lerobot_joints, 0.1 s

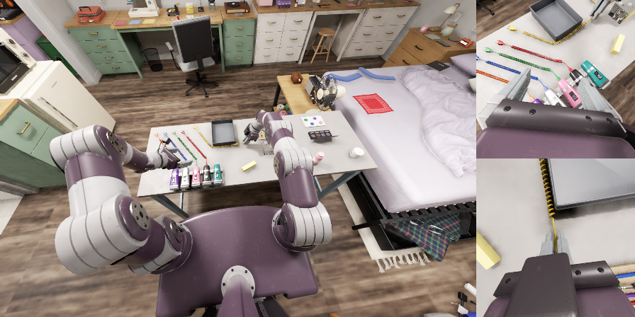R joints 3 79 14 37 29 52 -113, 617 -134 836, 6 38 -93, 100 1 6, 11. L joints 23 4 67 87 93 37 23, 461 210 976, 53 -43 -73, -71 -69 -11, 94. Torso joints 778. Camera 12 -8 1639, 52 -7 -85, -13 -99 0
{"right_j1.pos": 3.1, "right_j2.pos": 78.8, "right_j3.pos": 13.9, "right_j4.pos": 36.9, "right_j5.pos": 28.8, "right_j6.pos": 51.8, "right_j7.pos": -112.9, "right_grip.pos": 12, "left_j1.pos": 22.6, "left_j2.pos": 3.6, "left_j3.pos": 67.5, "left_j4.pos": 87.4, "left_j5.pos": 93.3, "left_j6.pos": 36.9, "left_j7.pos": 23.0, "left_grip.pos": 100, "t1.pos": 778.5}

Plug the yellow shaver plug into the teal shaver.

{"right_j1.pos": 3.1, "right_j2.pos": 77.3, "right_j3.pos": 14.2, "right_j4.pos": 37.9, "right_j5.pos": 28.6, "right_j6.pos": 52.3, "right_j7.pos": -112.7, "right_grip.pos": 0, "left_j1.pos": 22.6, "left_j2.pos": 3.6, "left_j3.pos": 67.5, "left_j4.pos": 87.3, "left_j5.pos": 93.3, "left_j6.pos": 36.8, "left_j7.pos": 23.1, "left_grip.pos": 100, "t1.pos": 778.5}
